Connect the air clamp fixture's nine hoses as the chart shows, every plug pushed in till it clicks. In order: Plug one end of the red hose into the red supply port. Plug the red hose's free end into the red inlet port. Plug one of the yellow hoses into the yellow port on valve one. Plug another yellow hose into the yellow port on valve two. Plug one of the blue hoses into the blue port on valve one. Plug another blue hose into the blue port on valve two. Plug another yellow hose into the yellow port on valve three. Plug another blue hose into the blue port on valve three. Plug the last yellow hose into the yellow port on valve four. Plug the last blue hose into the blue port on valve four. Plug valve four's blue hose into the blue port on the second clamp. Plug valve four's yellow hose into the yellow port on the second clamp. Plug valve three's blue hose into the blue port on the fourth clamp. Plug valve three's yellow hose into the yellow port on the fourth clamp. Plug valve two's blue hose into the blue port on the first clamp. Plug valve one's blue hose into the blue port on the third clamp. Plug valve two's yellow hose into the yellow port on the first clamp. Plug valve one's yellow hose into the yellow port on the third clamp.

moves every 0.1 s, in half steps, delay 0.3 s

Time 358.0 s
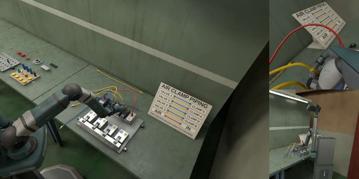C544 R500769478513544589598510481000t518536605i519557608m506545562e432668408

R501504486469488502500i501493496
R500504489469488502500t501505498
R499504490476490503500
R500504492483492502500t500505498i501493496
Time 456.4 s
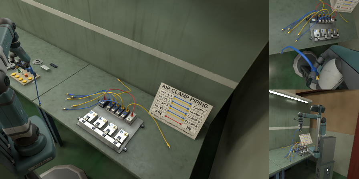C544 R348661444443581488582558499000t518536605i519556608m506545563e382615362

hold
hold
hold
hold
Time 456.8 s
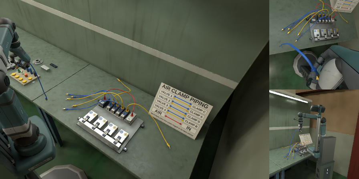C544 R348661444443581488582558499000t518536605i519556608m506545563e382615362

hold
hold
hold
R517484497504506501500t503517491i504481485
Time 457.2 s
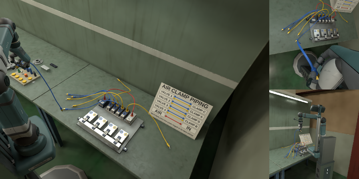C544 R348661444443581488582558499000t518536605i519556608m506545563e382615362

R536466495506510502500t503515493i504483487
R556450492508514503500t503513494i503484489
R569442491510520503500t502512495i503485490
R577442490510524503500t502511496i503486491
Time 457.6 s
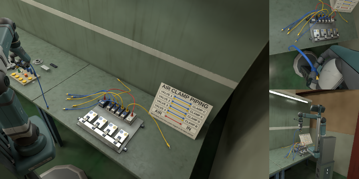C544 R348660444443581488582558499000t518536605i519556608m506545563e382615361

R583444489510526500500t501510496i502487491
R588450488510530500500
R594456487510532500500
R597464487510534500500t501510496
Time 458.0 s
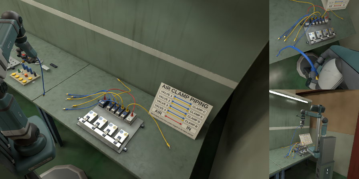C544 R364648442440580504580560491001t519535606i519556608m506545563e383615355

R599472486508534499500i500488492
R602478486508534499500
R603482484510536497500
R605486486508536496500t501510496i503489493
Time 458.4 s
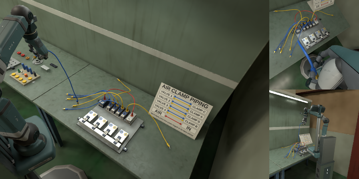C544 R384638440444579524576561477001t519534606i521556608m506545563e381616350

R606488484508534496500
R609490484508534496500
R609490481506532495500
R609490476508530493500
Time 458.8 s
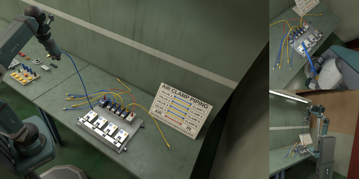C544 R406633438454578542569562461001t520534606i519556608m506545563e378616351

R611492475508530493500
R609494474509530492500
R609498471509528492500
R607498467507526490500
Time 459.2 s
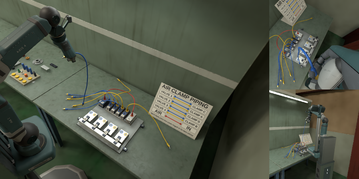C544 R428631435468577555560562449001t520534606i519556608m506545563e377615355

R607498467508524489500
R605500466508522489500
R605504463507522488500
R604504460507522488500
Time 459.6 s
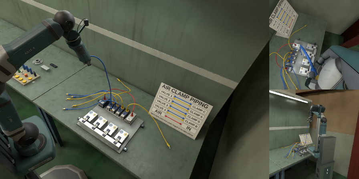C544 R451630430484575565552562441001t520534606i519556608m506545563e381615360

R602506459507520488500
R602506459506518485500t499510496
R601506458506518485500
R601506458506518485500
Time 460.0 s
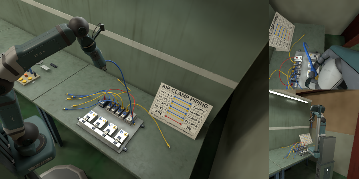C544 R473630424501572570547561436001t520534606i519556608m506545563e387615364

R601508458505516486500
R601508458503514485500
R602506459505514484500
R600506459505512484500
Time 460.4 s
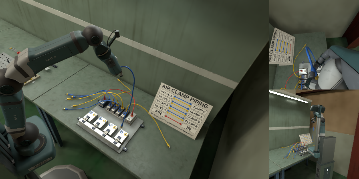C544 R495631416518568572544559433001t519534606i519556608m506545563e394616366

R600508459503512485500
R600516459503512485500
R598526461503510485500
R592538463502510487500
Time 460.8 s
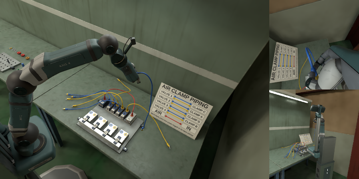C544 R514631409530564571544557431001t519534606i519556608m506545563e406619368

R585554466503510490500
R569574471503508492500
R553588475502508494500
R537596480501506498500
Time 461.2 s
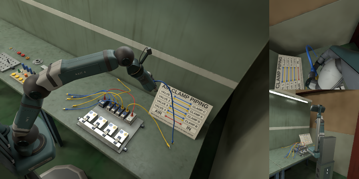C544 R535635401541559569544554428001t519534606i519556608m506545563e418623368

R523604485502506501500
R514606491502504504500
R506606492502504504500
R503606492502504504500
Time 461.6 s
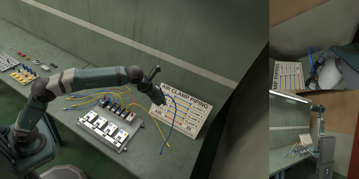C544 R549651396548556568542554427001t519534606i519556608m506545563e424626368

R503606492501504506500
R505604494502504507500
R503604492502504507500
R502598494501504506500
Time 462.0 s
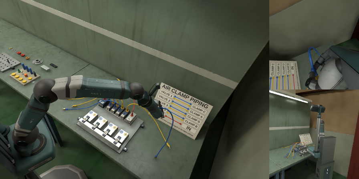C544 R552678394548556567537556426001t519534606i519556608m506545563e426627368

R502586494
R504566495500502503500
R501546496500502503500t499510495
R500522497
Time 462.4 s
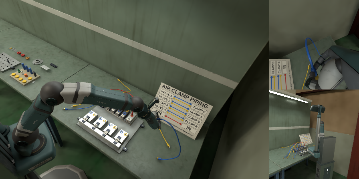C544 R553700393547558566532559426001t519534606i519556608m506545563e431631368

hold
hold
hold
hold
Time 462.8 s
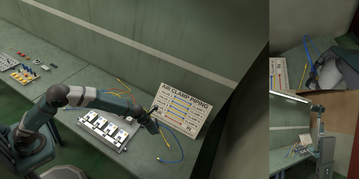C544 R553711393547558566530559425001t518534606i519556608m506545563e435634369

R501500498
R500500497
hold
hold
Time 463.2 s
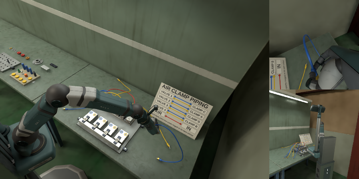C544 R553711392547558566530559425001t518534606i519556608m506545563e435633369

hold
R487506518499494494500
R470512537498488489500
R451518556497482483500
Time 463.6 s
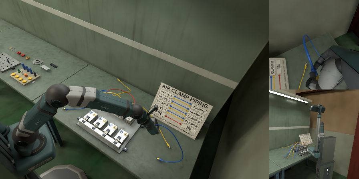C544 R553711392547559566530559425001t518534606i519556608m506545563e435633368

R440522568495478479500
R434526576495474476500
R433526580495474476500
R434526583497474478500
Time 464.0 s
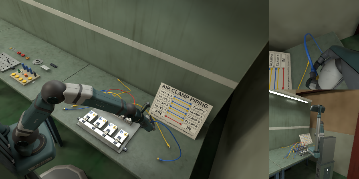C544 R545714401546555570544554428001t518534606i519556608m506545563e430631370

R433528585496474475500
R434530583496472475500
R437532583496472475500
R444536583495472476500
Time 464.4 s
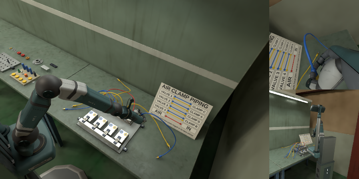C544 R531719418541550577566542438001t518534606i519556608m506545563e424627374

R449540582493472475500
R455544581493474475500
R461548580493474475500
R464556575492476477500
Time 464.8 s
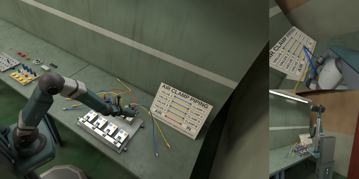C544 R518727436533546582584525452001t518534606i519556608m506545563e424629381

R469564569492478477500
R476570557494482481500
R481574543495486486500
R486574529497492490500
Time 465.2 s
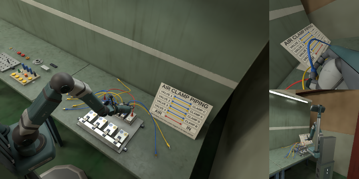C544 R510738452526546585595506468001t518534606i519556608m506545563e431637391

R491572516499494494500
R494562508500498497500
R498546503
R500526500
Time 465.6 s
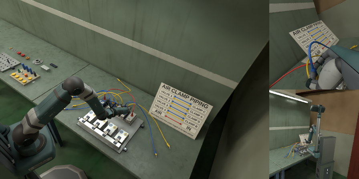C544 R506754461522547586597496477001t518534606i519556608m506545563e439650401

hold
hold
hold
hold
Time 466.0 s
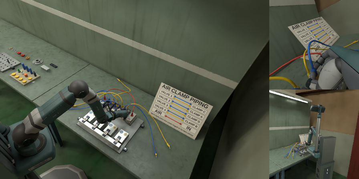C544 R505763461522547586597495478001t518534606i519556608m506545563e443659405

hold
hold
hold
R505512496499500494500
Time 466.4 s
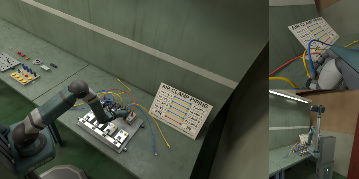C544 R505763461522547586597495477001t518534606i519556608m506545563e443659405

R509522494497498490500
R508522496498500493500
R504516498498500496500
R500512500500500497500
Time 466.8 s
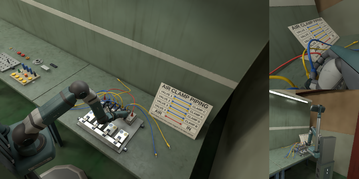C544 R506764461523546586597493478001t518534606i519556608m506545563e443660405

R500510500
hold
hold
R500508500
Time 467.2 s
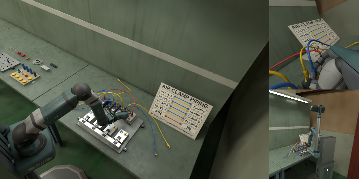C544 R507767461524546585597489478001t518534606i519556608m506545563e445664406

hold
hold
hold
hold
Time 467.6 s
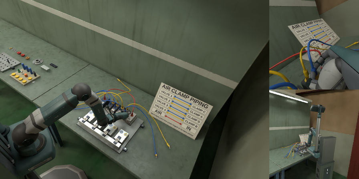C544 R507767461525546585597489478001t519534606i519556608m506545563e446665406

hold
hold
hold
hold
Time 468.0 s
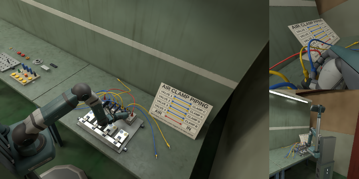C544 R507767461525546585597489478001t519534606i519556608m506545563e446665406

hold
Rt498509496i502490494
R497508500t498507497i502491495
R494510501t498506498i501492496
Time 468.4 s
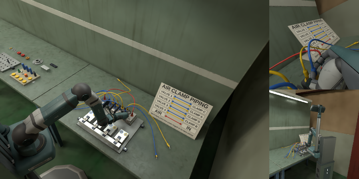C544 R507767461525546585597489478001t519534606i519556608m506545563e446665406

R493510502t498505498i501493496
R494510501
R496512502499500502500t498504499
Ri501493497
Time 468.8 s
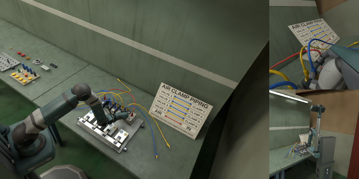C544 R507767461524546585597489478001t518534606i519556608m506545563e445665406

hold
Rt499503499i501494497
hold
Rt500505498i501493496
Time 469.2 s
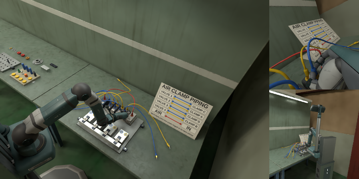C544 R506768461524546585597489479002t517534606i519557608m506545563e445665406

R500504500497498498500t500512494i502488492m500500502
R499504502489496494500t502518490i504482488
R499502502488496493500t502520488i504481486m500500501
R499502502488496493500i502481488m500500499
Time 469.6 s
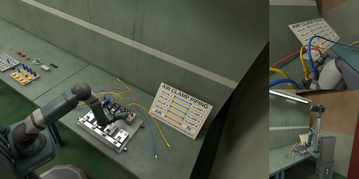C544 R506768461524547585597489479001t517534606i519556608m506545563e445665406

R500506500490496493500
R498512499496498492500t503519490
R498516499498498493500m500500499
R500520500498498496500
